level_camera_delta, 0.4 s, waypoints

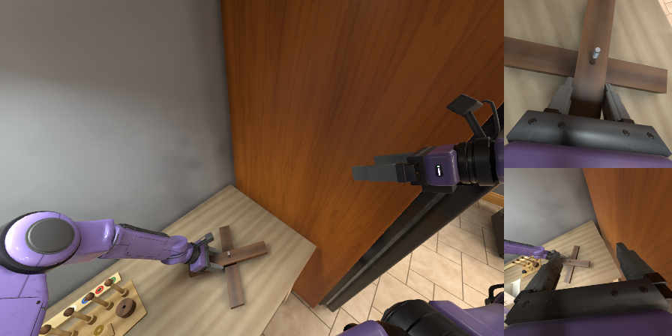R 259 228 285, -53 57 63, 82 15 56, 94. L -139 722 294, 56 81 16, 28 0 -96, 50. Base. Camera 1565, 0 63 78, 100 0 0

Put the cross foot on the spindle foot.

R500500500 L500514500500500500490 B500500500
